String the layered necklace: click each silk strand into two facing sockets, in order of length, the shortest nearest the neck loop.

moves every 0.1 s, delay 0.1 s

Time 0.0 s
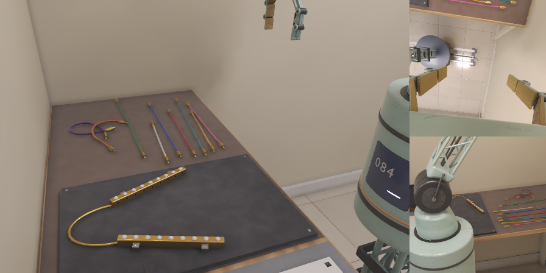C528 R574561570500600500465500594176e601383503

hold
B500505500
B500517500
B500531500
B500537500
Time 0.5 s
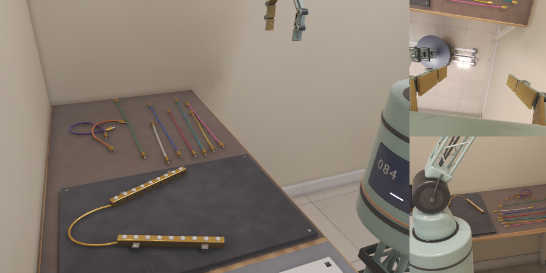C528 R576561564500600499465501594176e603383498

B500530500
B500515500
hold
hold
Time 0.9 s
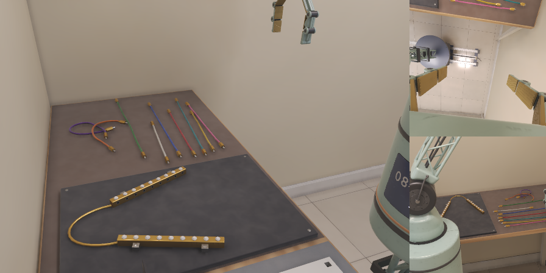C528 R579561556500600501465499594176e607382490

hold
hold
hold
R494500495500498500460
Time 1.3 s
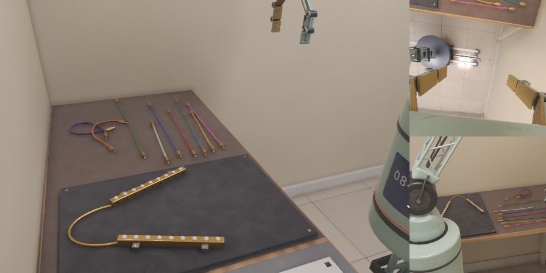C528 R579561557500600500465500594176e606383491

R487499488500495500460
R475498477501490500460
R465497469501486500460
R458498464501483499460
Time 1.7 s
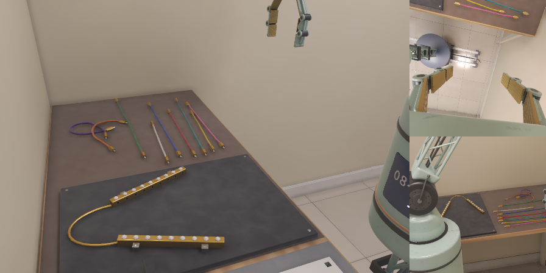C528 R570560549500600501454499589134e601381485

R457498462500482499460
R457497461500482500460
R457497461500482501460
R456497462499482501460
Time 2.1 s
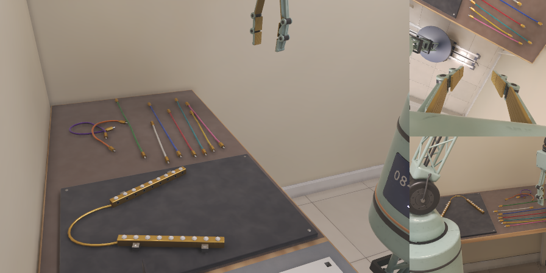C528 R553559533502600504433498574077e591378474

R456498461499482501469
R456497461499482501500
R456497461499482501500
R456498462499482501500
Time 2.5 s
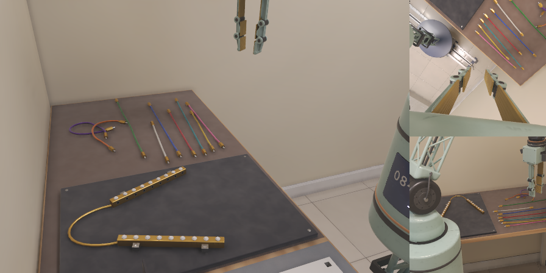C528 R535558516502600505416499554046e582377464

R456498461499482501500
R456497461499483501500
R456497462499483501500
R456498462499482501500
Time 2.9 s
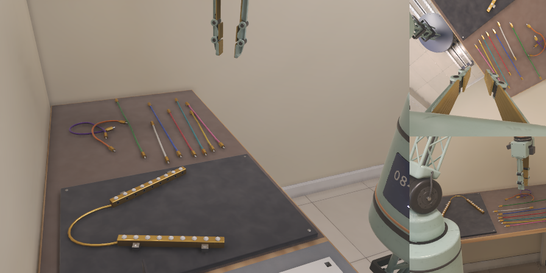C528 R518557500501600506405499532046e573377454

R456498461499482501500
R456497461499482501500
R456497461499482501500
R456498462499482501500
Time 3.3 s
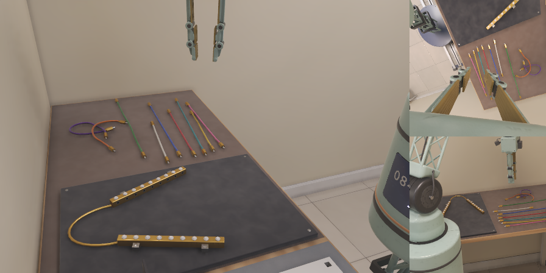C528 R501556484501600507400500507046e565379445

R455498462499482501500
R456498461499482501500
R457498462499483501500
R460498466499484502500
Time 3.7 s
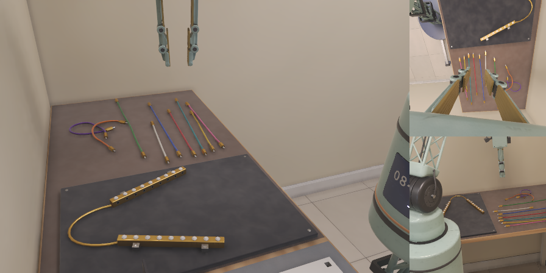C528 R483555468500600508402501482046e556381435

R466499471499486502500
R477499481499491501500
R487499489499495501500
hold
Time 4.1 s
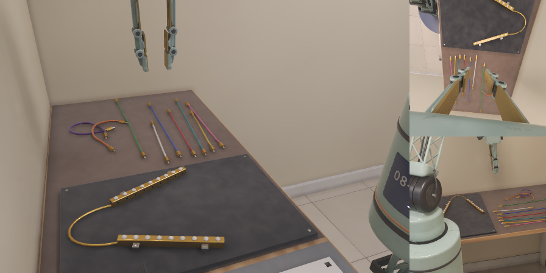C528 R473555459499600508405502468046e551384430

R499500499
hold
R500500501499500501500
hold
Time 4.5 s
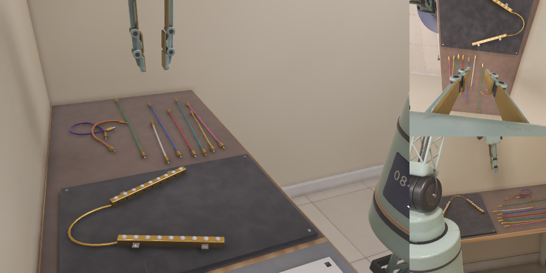C528 R473555458498600507405501467046e551383431

hold
hold
R499503499
R500507500e499508500
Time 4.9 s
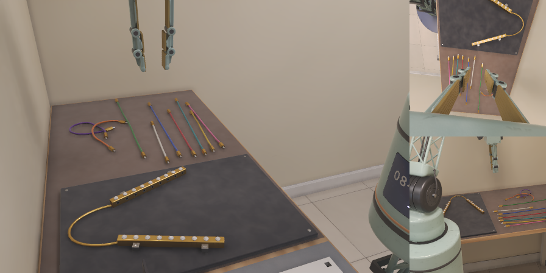C528 R473555459497600507405500467046e552383431

R500513500e500514500
R500518500e501519500
R499522500e499521500
R500527500e497524501
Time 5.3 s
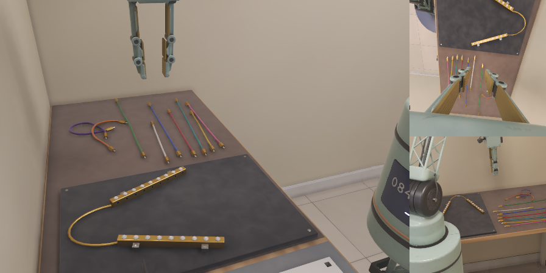C528 R473562458498600507406500467046e551390431

R500526500e498524500
R500525500e499523500
R500522500e500522500
R501521500e501521500
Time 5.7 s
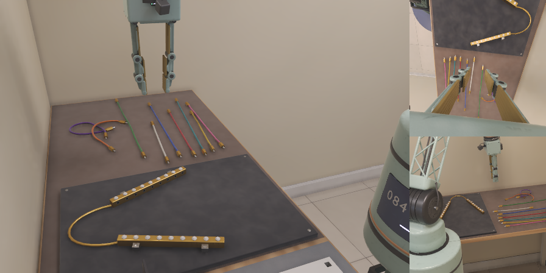C528 R473572459498600507405500467046e551400431

R500521500e501521500
R500522500e500522500
R500522500e500522500
R500522500e500522500
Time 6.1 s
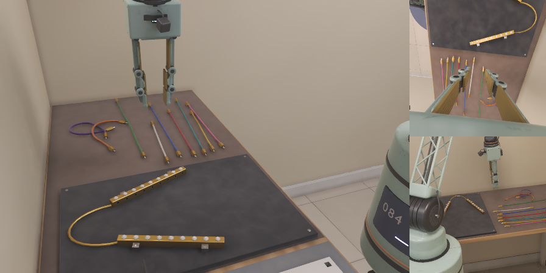C528 R473581459498600507405500467046e551409431

R500520500e501521499
R500522500e500522500
R500522500e500522500
R500523500e500522500
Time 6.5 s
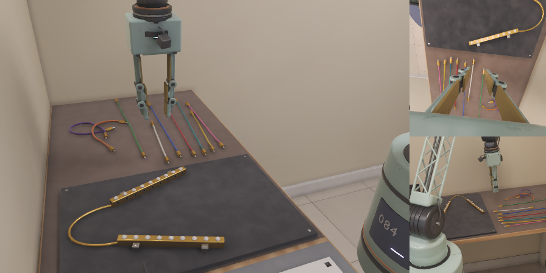C528 R473590459498600507406500467046e551418431

R500522500e500522500
R500520500e501521499
R500521500e501522499
R500522500e500523500
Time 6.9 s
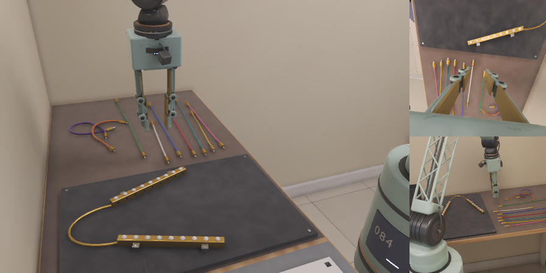C528 R473599459498600507405500467046e551427431

R500523500e500522500
R500522500e500522500
R500520500e502521499
R500516500e504519498
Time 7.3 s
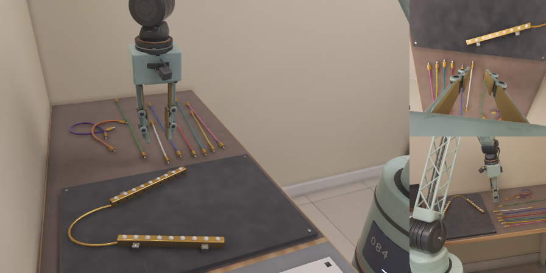C528 R473608459498600507405500467046e551436431

R500510500e503513499
hold
hold
hold
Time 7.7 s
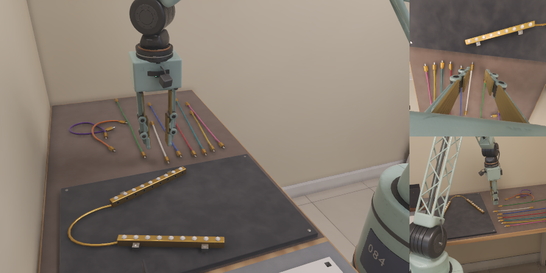C528 R473610459497600507406500467046e552439431

hold
hold
R504506502502500500479
R508513504504501501500
R511520506506501502500
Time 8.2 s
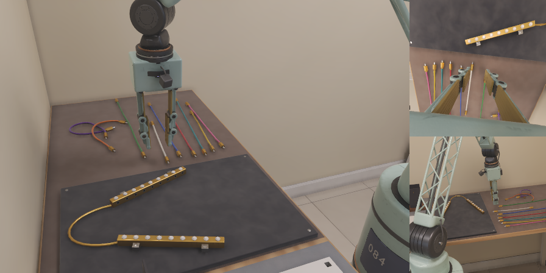C528 R474612459497600508405500467045e551440431

R512523507506501502500
R509523506504501501500
R505521505
R501517503501500500500
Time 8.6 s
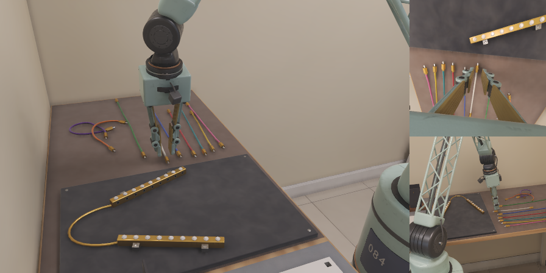C528 R478621462495599514405500469025e548442431

R500514502
R500508501
hold
hold
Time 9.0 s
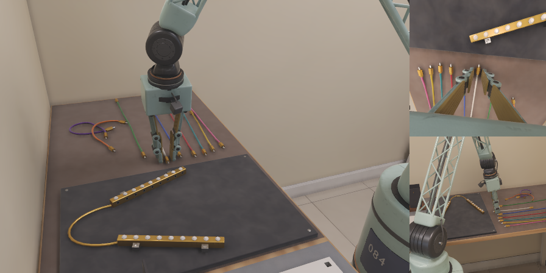C528 R478625462495599515405500469025e545444432

hold
R500502500500500500490
R500502500500500500490
R500502500500500500490
R499501500500500500480
hold
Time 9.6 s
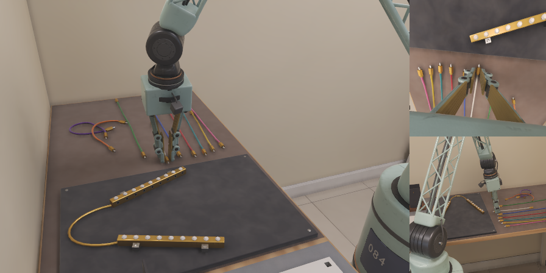C528 R478626462495599515405500469015e545444432

hold
R500501500
hold
R500497500
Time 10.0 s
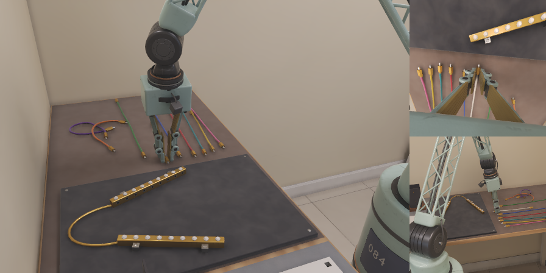C528 R478626462495599514405500469011e545444432

R500489499501501500500
R499484495
R498483489500502500500
R496487480500503500500
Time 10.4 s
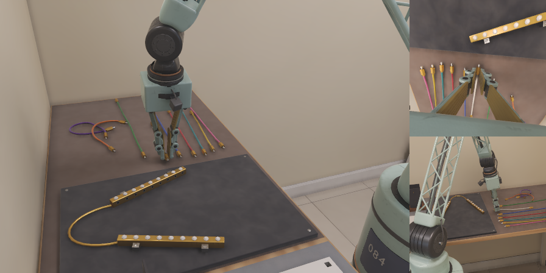C528 R477621461495599515405500470011e548441430

R494490469500505499500
R492493457500505499500
R490494449499506499500
R489492445499507500500
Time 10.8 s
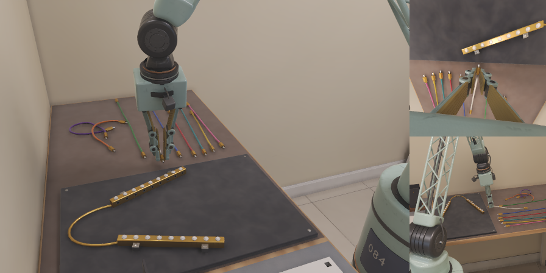C528 R475617447497599516403501476011e548440420

R489492443499507500500
R489492443498507500500
R489492443498508500500
R489492444498508500500
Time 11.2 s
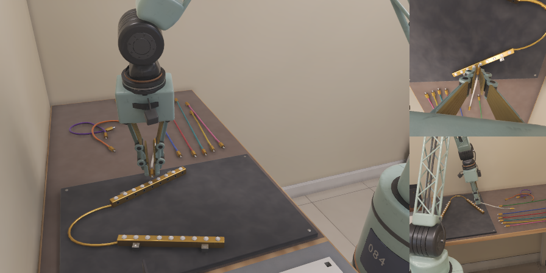C528 R471614424498598517401501487011e548439406

R488492444498509500500
R489493445498508500500
R489494446498505500500
R491496455498503500500
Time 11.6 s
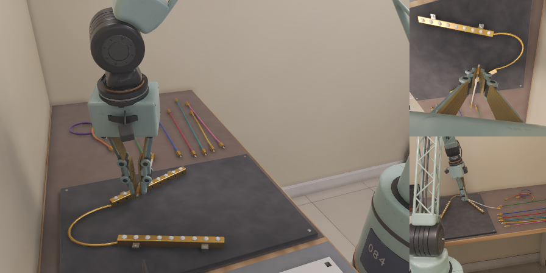C528 R467610401500598517400501498011e547441394

R493500470
R496509484
R498519493498500501500
R499522497
